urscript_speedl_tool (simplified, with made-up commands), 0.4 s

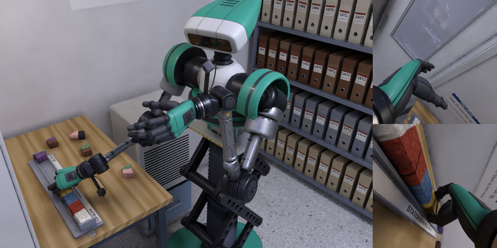R -498 885 1022, -48 71 52, -80 -10 -60, 41, tips 15 18 124, 24 74 126, 6 73 125, -10 43 56, -22 42 51. L -119 405 729, -97 12 19, 18 -8 98, 96, tips 15 12 123, 21 -106 124, 4 -106 125, -13 -107 122, -28 -104 102. Base. Camera 924, 0 51 86, 100 1 0

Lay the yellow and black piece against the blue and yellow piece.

right: speedl(in_tool([0.003, 0.001, 0.003, 0.00, 0.00, 0.00]), a=5)
right: rq_move(185)
right: set_thumb([0.001, -0.007, 0.003])
right: set_index([0.001, 0.005, 0.001])
right: set_middle([0.000, 0.003, 0.001])
right: set_ring([0.000, 0.000, 0.000])
right: set_little([0.000, 0.000, 0.000])
left: speedl(in_tool([0.000, 0.000, 0.000, 0.00, 0.00, 0.00]), a=5)
left: rq_move(0)
left: set_thumb([0.000, 0.000, 0.000])
left: set_index([0.000, 0.000, 0.000])
left: set_middle([0.000, 0.000, 0.000])
left: set_ring([0.000, 0.000, 0.000])
left: set_little([0.000, 0.000, 0.000])
set_base([0.000, 0.000, 0.000])
